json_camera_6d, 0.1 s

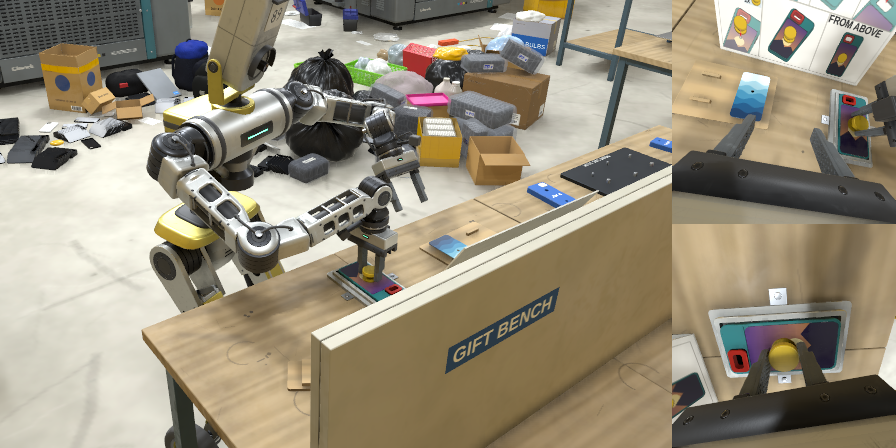R 81 112 1579, -2 87 50, -73 -35 58, 36. L 186 -55 1683, 38 93 -5, -79 29 -55, 77. Base. Camera 929, 2 -86 -50
{"right": {"position": [0.081, 0.112, 1.579], "rotation": [-0.680, 0.352, -0.643, -0.733, -0.353, 0.581], "gripper": 0.036}, "left": {"position": [0.186, -0.055, 1.683], "rotation": [0.492, -0.242, -0.837, -0.786, 0.291, -0.546], "gripper": 0.077}, "base": [0.000, 0.000, 0.000]}

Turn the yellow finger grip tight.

{"right": {"position": [0.080, 0.112, 1.579], "rotation": [-0.684, 0.349, -0.640, -0.729, -0.355, 0.585], "gripper": 0.033}, "left": {"position": [0.186, -0.055, 1.683], "rotation": [0.492, -0.242, -0.837, -0.786, 0.291, -0.546], "gripper": 0.077}, "base": [0.000, 0.000, 0.000]}
